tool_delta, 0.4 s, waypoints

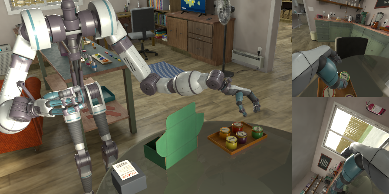R -277 395 873, 94 -17 28, 28 -6 -96, 119, tips 21 -14 152, 30 130 154, 6 130 155. L 504 733 1266, 30 79 -54, -88 0 -48, 68, tips 22 -14 153, 30 -102 155, 6 -102 155. Camera 881, -3 43 90, 100 8 0

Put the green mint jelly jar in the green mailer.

R500500500t500500500 L487492532500485501501t500500500i500500500m500500500
